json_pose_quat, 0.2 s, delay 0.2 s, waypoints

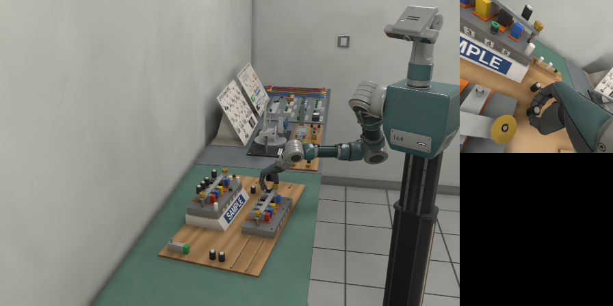R 100 -548 34, -1 0 -100, 12 -99 0, 13, tips 15 34 123, 24 62 125, 6 62 124, -10 40 63, -21 39 57. Base. Camera 1581 572 959, -69 -62 -38, -67 74 -1
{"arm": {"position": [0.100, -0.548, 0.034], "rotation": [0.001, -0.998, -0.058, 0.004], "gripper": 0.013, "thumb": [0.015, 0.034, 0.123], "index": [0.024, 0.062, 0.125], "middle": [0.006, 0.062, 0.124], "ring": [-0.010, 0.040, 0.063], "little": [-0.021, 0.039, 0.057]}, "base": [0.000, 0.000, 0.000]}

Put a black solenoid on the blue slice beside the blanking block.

{"arm": {"position": [0.102, -0.548, 0.086], "rotation": [0.004, -0.998, -0.062, 0.001], "gripper": 0.000, "thumb": [0.016, 0.048, 0.118], "index": [0.022, 0.053, 0.123], "middle": [0.006, 0.054, 0.121], "ring": [-0.010, 0.040, 0.059], "little": [-0.021, 0.040, 0.054]}}
